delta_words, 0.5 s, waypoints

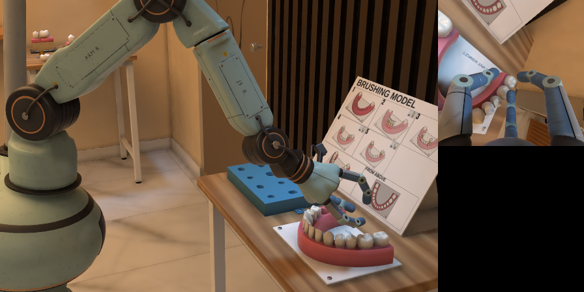R 283 545 1031, 80 60 9, 40 -40 -82, 40, tips 0 -32 147, 18 10 143, -27 16 147. Base. Camera 658, -1 36 93, 100 2 0

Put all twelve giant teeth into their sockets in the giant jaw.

R left 44 up 2 away 197 ccw 9 tipleft 1 open 6t500501500i509506503m500500500 B500500500
